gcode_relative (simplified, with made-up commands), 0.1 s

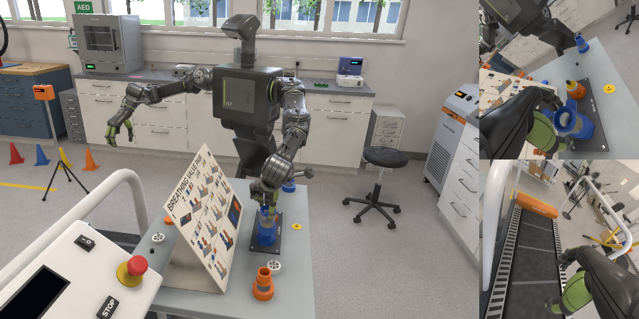R 455 -364 181, 1 3 -100, 99 -15 1, 64, tips 15 7 124, 24 86 126, 6 86 125, -10 41 66, -22 39 59. L 524 355 133, -1 0 -100, 76 65 0, 56, tips 15 -11 125, 24 -83 126, 6 -82 125, -10 -41 62, -22 -39 57. Base. Camera 1289 674 692, -79 -44 -43, -50 87 3

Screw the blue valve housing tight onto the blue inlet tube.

T1 G91 G1 X0.1 Y-0.3 Z-0.1 A0.0 B0.0 C0.0 S63.7
T2 G91 G1 X-0.2 Y-0.7 Z0.1 A0.0 B0.0 C8.5 S56.1
T2 M100 (ring) 0.0 0.1 1.2
T2 M100 (little) 0.6 -0.4 1.0
